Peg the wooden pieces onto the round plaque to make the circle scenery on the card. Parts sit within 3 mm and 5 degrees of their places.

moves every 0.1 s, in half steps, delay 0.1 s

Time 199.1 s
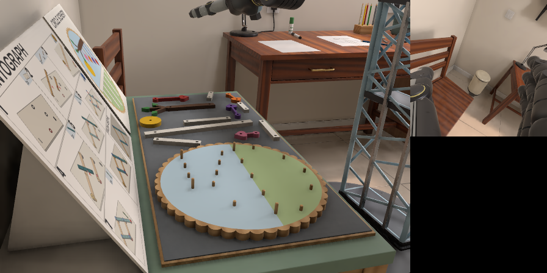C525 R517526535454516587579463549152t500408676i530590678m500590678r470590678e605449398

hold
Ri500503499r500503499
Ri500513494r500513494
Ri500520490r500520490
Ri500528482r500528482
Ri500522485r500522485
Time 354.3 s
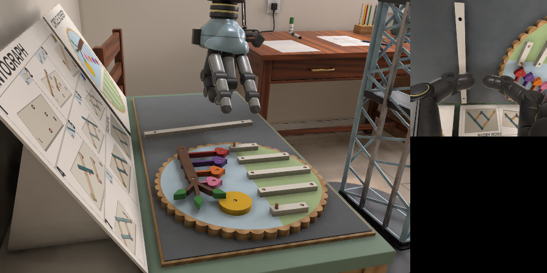C525 R512572444497599483534485407012t500481658i530624657m500517660r470624657e523389472

R487538530498498485500
R493536516
R500524504
R499510503
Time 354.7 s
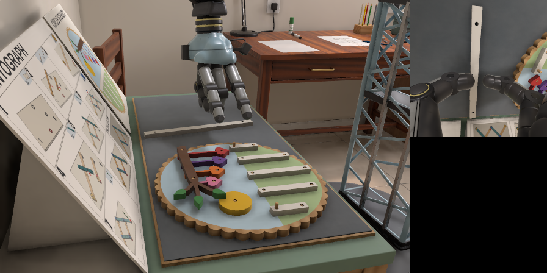C525 R510580450506598483534482408012t500481658i530624657m500517660r470624657e514399489

hold
hold
R502510499
R504520500
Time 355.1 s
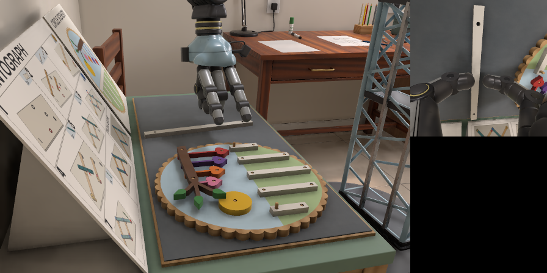C525 R510581450506598482534481408012t500481658i530624657m500517660r470624657e513401490

R503528501
R502528499
R502524499
R500518500
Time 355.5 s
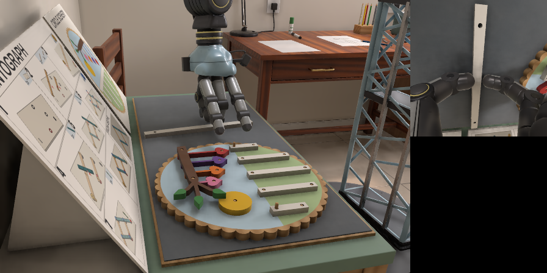C525 R510587450506598482534481408012t500481658i530624657m500517660r470624657e513406489

R501512502
hold
R500502500
Rt500502500m500498500
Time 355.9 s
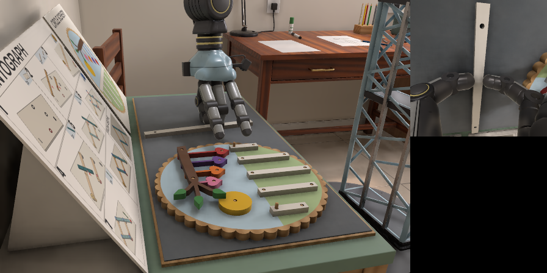C525 R510589450506598482534481408012t500481658i530624657m500517660r470624657e512408488

Rt500505500m500495500
Rm500495500
Rt500501499m500498499
Rt500502497i500497502m500495496r500497502
Ri500493506m500494496r500493506
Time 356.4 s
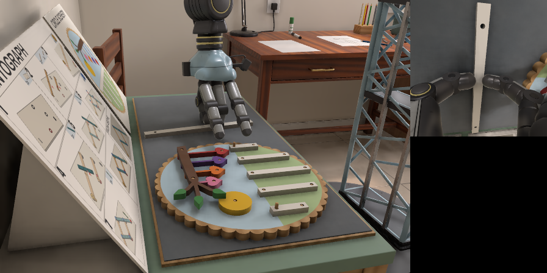C525 R510589450506598482534481408009t500483659i530624657m500516661r470624657e512408488

R500500500t500503498i500493506r500493506
R500496500t500504498i500492506m500494498r500492506
R500492500i500492506m500494497r500492506
R500486500t500505498i500492506m500493497r500492506
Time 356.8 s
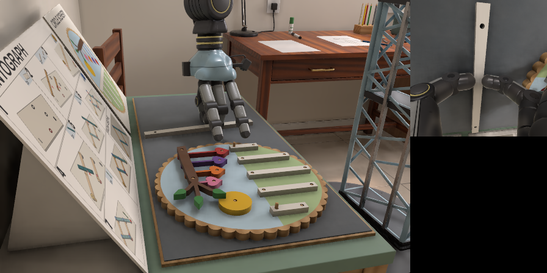C525 R510589450506598482534481408009t500483658i530616664m500515660r470616664e512408488

R500480500t500505497i500492505m500492496r500492505
R500474500i500492505r500492505
R501474502i500492505r500492505
R500484500i500492505r500492505
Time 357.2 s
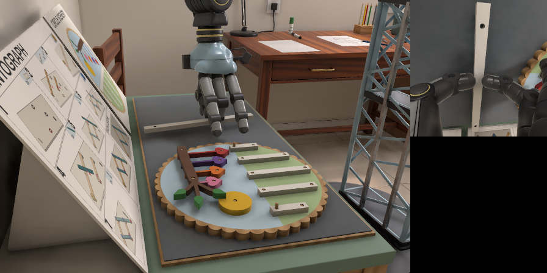C525 R510584450506598482534481408009t500483658i530606671m500515660r470606671e513404489

hold
R500500500
hold
R500496500
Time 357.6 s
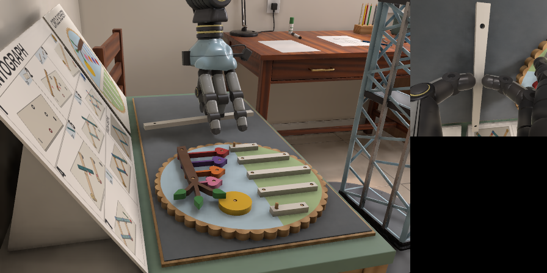C525 R510583450506598482534481408009t500483658i530600675m500515660r470600675e513402489

R501484497
R503470494501498502500
R506456483502490512500
R511452471502480524500e550438401
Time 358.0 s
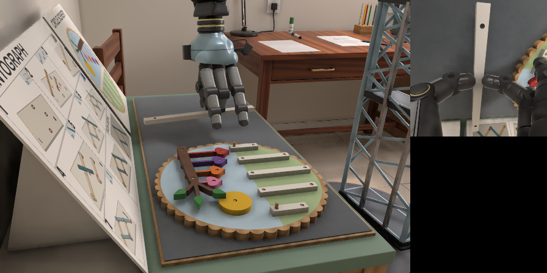C525 R511579450505598483535482408009t500483658i530599675m500515660r470599675e514399488

R515458464502474529500e561448384
R512470468503474530500e565464379
R512476464505472529500e569476381
R517476456507466528500e571482389
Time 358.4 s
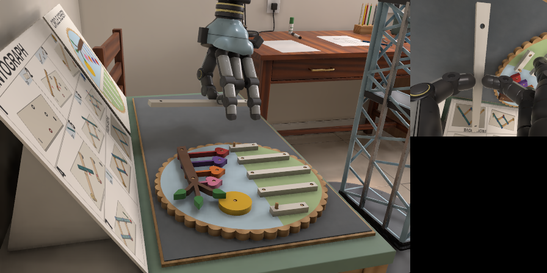C525 R513571443488598483554492416009t500483658i530599675m500515660r470599675e525389467

R519480448507462526500e569488402
R519482444506458519500
R519488444508456514500
R518492442508454510500
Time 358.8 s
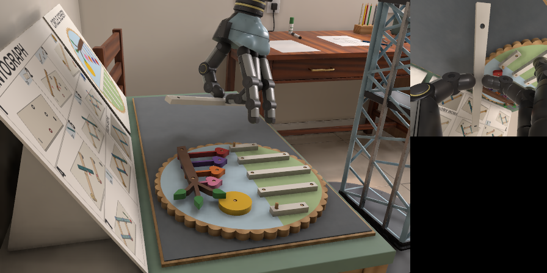C525 R517566432477596482576506436009t500483658i530599675m500515660r470599675e539385448

R518496442509454509500
R519498444509454509500
R519502444508454507500
R518506442509456504500
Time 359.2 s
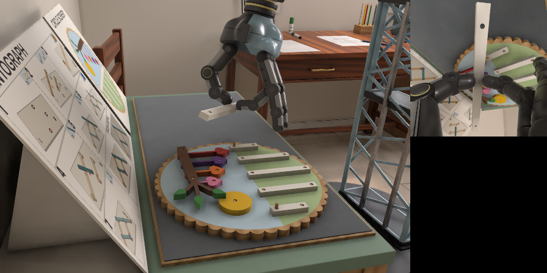C525 R521566419478595480593514466009t500483658i530599675m500515660r470599675e549385436

R515510446511458496500
R514514447517460486500
R509516454521462477500
R505518460523466471500e410536577
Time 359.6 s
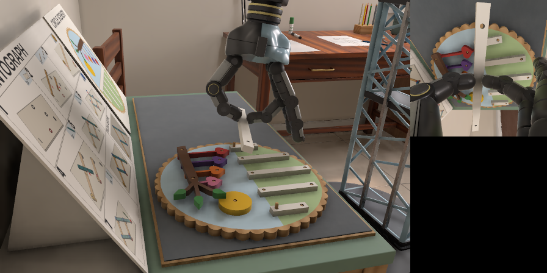C525 R525569407489598485599511498008t500483658i530599675m500515660r470599675e551387433

R503520464521470468500e415556570
R506526465518474467500e429576553
R508532468515478469500e445584537
R504534482508488482500
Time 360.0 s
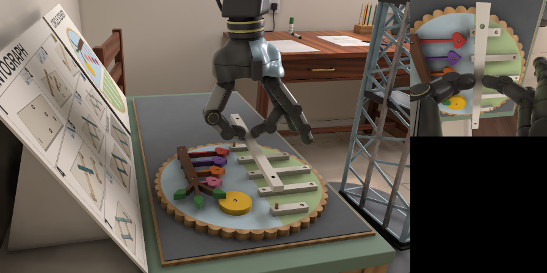C525 R527573400512599501597488520008t500483658i530599675m500515660r470599675e535398446

R502530492
R503516496499500498500
hold
hold
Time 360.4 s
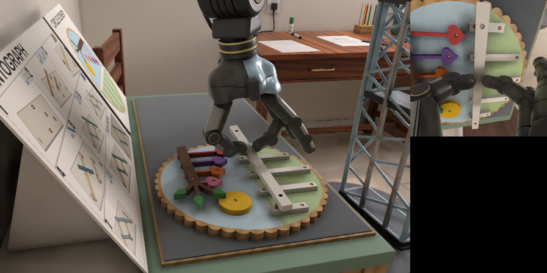C525 R527578398518598504595481523008t500483658i530599675m500515660r470599675e531408447

hold
hold
R496500497500498500500
R495504496
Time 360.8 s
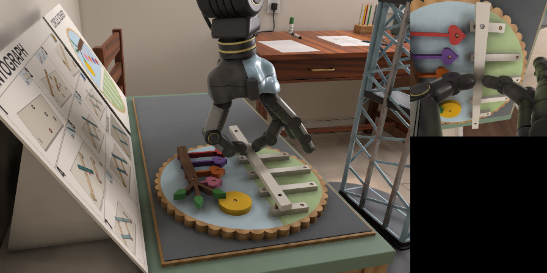C525 R527578398518598503595482523008t500483658i530599675m500515660r470599675e531408447

R498508497
R500510500
R501510502
R501512502
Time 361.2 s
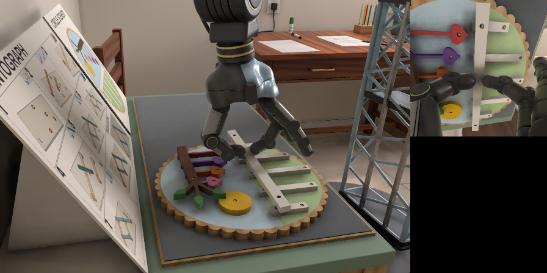C525 R527580398518598504595481524008t500483658i530599675m500515660r470599675e531410447

R500512500
R500512500501500502500
R500510500
R500498500500500500500
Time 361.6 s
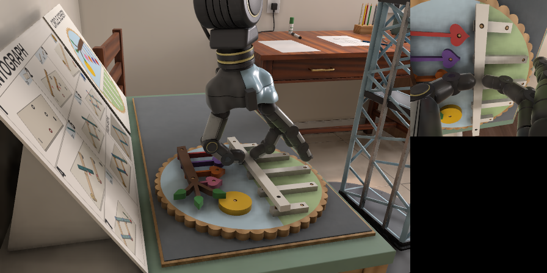C525 R527582398518598504595482524009t500483657i530599675m500515661r470599675e531412446

hold
hold
hold
hold
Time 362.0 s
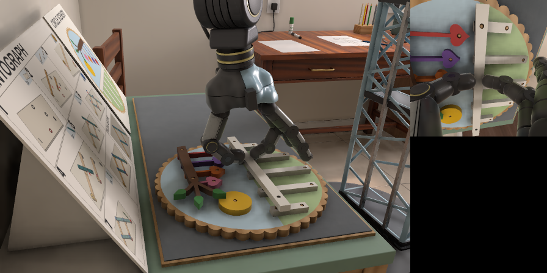C525 R527582398518598504595482524009t500483657i530599675m500515661r470599675e531412447

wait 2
R500496500t500504499m500491495
R500494500
R501494502
R501494502
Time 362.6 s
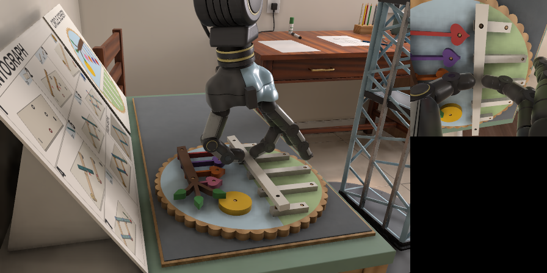C525 R526581398518598504595482524008t500483658i530599675m500514660r470599675e531411447

R500492500
R500490500
R501492502
hold
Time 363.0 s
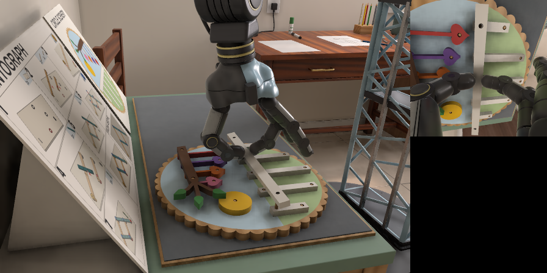C525 R526580398518598504595482524008t500483659i530599675m500514660r470599675e531410447

R500498500
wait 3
R502500499501500502500
R502500499503502501500
R502504499
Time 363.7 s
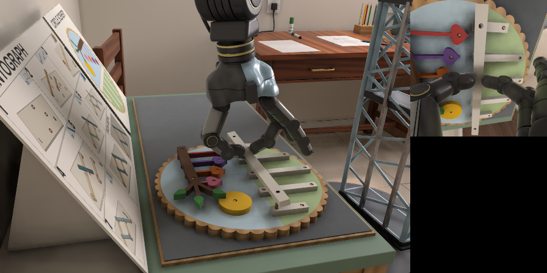C525 R527579398517598504595482524008t500483659i530599675m500514660r470599675e532409447

R500508500
R499512503t500506496m500493496
R501512502
R500498500
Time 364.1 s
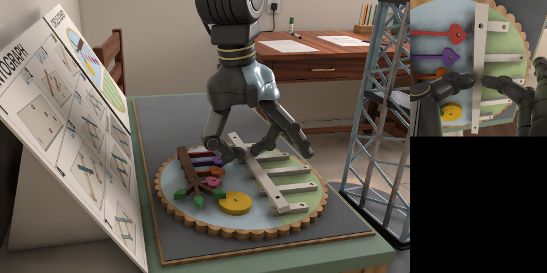C525 R527581397518598505596482523008t500483658i530599675m500514660r470599675e532411446

hold
hold
hold
hold
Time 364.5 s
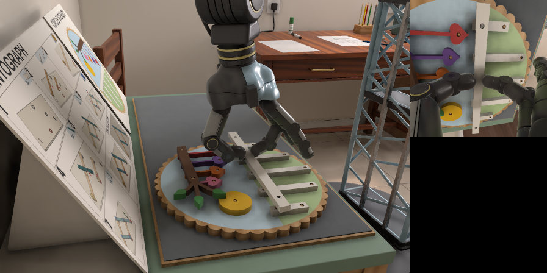C525 R527580397518598505596482523009t500483658i530599675m500515660r470599675e532410446

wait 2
R501498502
hold
R498498501t500504498m500491496
R497500499497500499500
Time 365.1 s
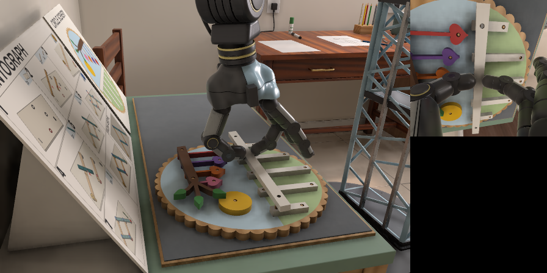C525 R527580398518598505596482523009t500483658i530599675m500515660r470599675e532410446

R497504499
R499510503
R500512500
R502512499
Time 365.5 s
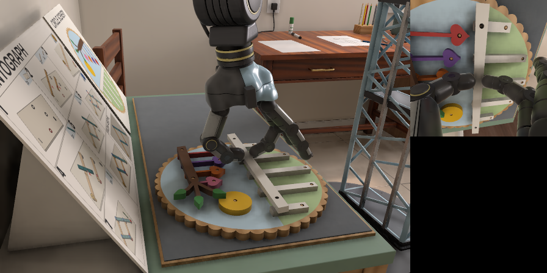C525 R526582398518598504596482523008t500483658i530599675m500515660r470599675e531411447

R500510500
hold
R500498500
hold
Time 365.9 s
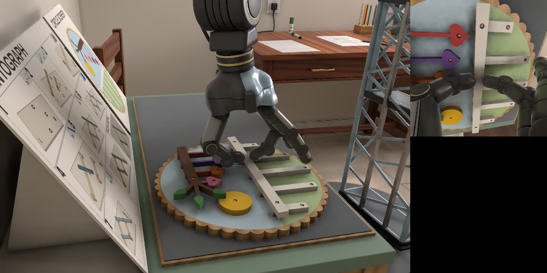C525 R526583397518598504596482523008t500483658i530599675m500515660r470599675e531413447

R500500500
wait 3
Rt500504498m500493496
Rt500502499m500497498
Rt500499500m500501500
hold
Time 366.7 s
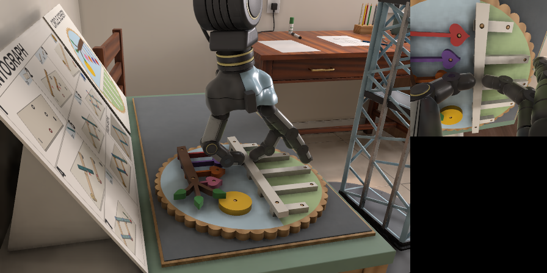C525 R526583397518598504596482523009t500483658i530599675m500515660r470599675e531413447

Rt500498500m500501500
Rt500498500i500503498m500502500r500503498
R500498500i500514491r500514491
R501486502i500515490r500515490
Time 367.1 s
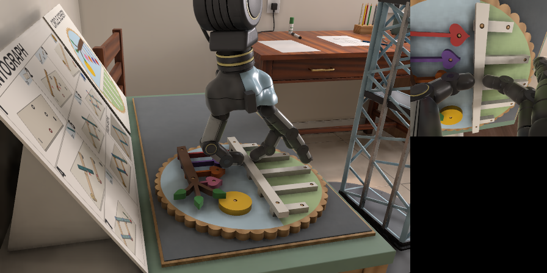C525 R526583397518598504596482523012t500481658i530600674m500516660r470600674e531413447

R501468502i500516489r500516489
R510450506492500511500t500496500i500514490m500504500r500514490
R521440513485500522500t500493500i500511492m500507500r500511492
R528442517482500526500t500489501m500510500
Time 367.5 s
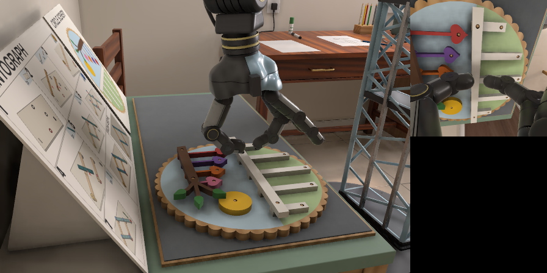C525 R528576398513599500596488524016t500480658i530620661m500519660r470620661e532405447

R527456515481502524500t500488502m500511500
R524468514483502523500t500488501i500501498m500512500r500501498
R524468514483500523500t500491501i500501499r500501499
R532454521483500523500t500494500e606446432
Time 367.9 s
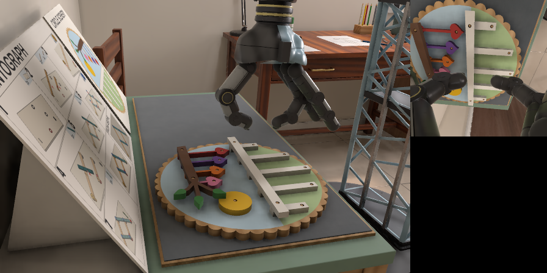C525 R533567401495599486597508523041t500467659i530623658m500531660r470623658e547387437

R540440530484502525500e606444443
R542428543489502517500t500499499e586434473
R545422553499500507500e557424507
R539426561e535422526
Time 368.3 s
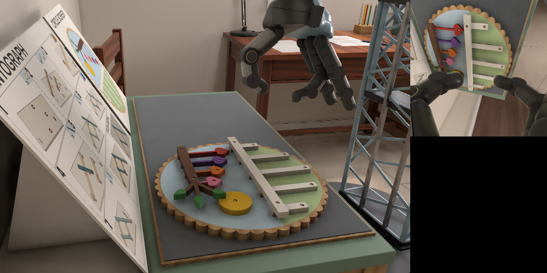C525 R541553408481595477595524520048t500464658i530625657m500535660r470625657e567375427

R532432565505500497500
R526454554505500497500
R520478539
R513496523
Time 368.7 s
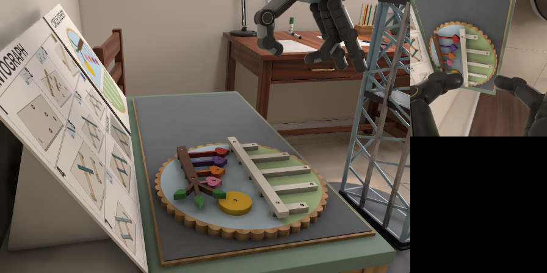C525 R547541421482596479595523521048t500464658i530625657m500535660r470625657e573360433

R505500509
hold
hold
hold
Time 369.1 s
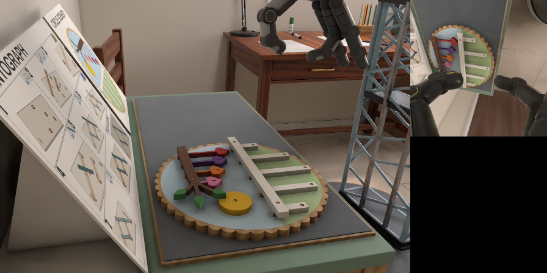C525 R548541423482596479595522521048t500464658i530625657m500535660r470625657e573359434

hold
hold
hold
hold
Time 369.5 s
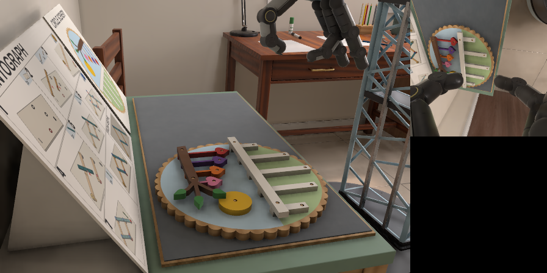C525 R548541422482596480595522521048t500464658i530625657m500535660r470625657e573359434

hold
hold
hold
hold
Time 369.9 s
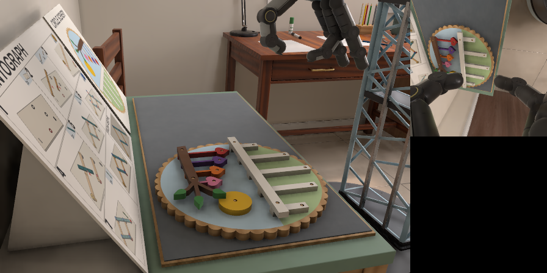C525 R548541422482596480595522521048t500464658i530625657m500535660r470625657e573359434

done
